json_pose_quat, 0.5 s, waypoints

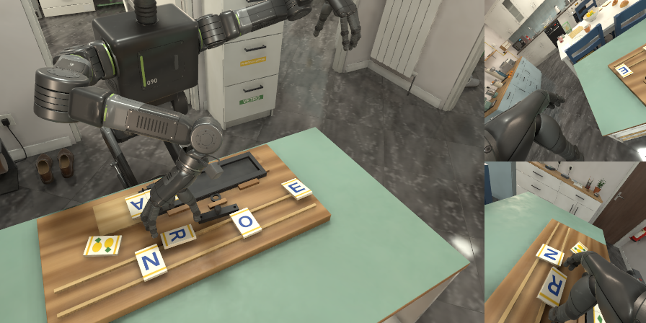R 575 -240 908, 20 -4 -98, -28 -96 -1, 85, tips 15 -3 124, 24 96 125, 6 96 125, -10 40 66, -21 39 60. L 448 378 1151, 0 0 -100, -100 0 0, 96, tips 15 12 123, 21 -106 124, 4 -106 125, -13 -107 122, -28 -104 102. Base. Camera 1032 -425 1532, -57 47 -67, 62 78 2
{"right": {"position": [0.575, -0.240, 0.908], "rotation": [0.008, 0.985, -0.139, 0.102], "gripper": 0.085, "thumb": [0.015, -0.003, 0.124], "index": [0.024, 0.096, 0.125], "middle": [0.006, 0.096, 0.125], "ring": [-0.010, 0.040, 0.066], "little": [-0.021, 0.039, 0.060]}, "left": {"position": [0.448, 0.378, 1.151], "rotation": [0.002, 0.707, -0.707, 0.000], "gripper": 0.096, "thumb": [0.015, 0.012, 0.123], "index": [0.021, -0.106, 0.124], "middle": [0.004, -0.106, 0.125], "ring": [-0.013, -0.107, 0.122], "little": [-0.028, -0.104, 0.102]}, "base": [0.000, 0.000, 0.000]}

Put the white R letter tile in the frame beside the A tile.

{"right": {"position": [0.573, -0.240, 0.880], "rotation": [0.008, 0.984, -0.139, 0.108]}}
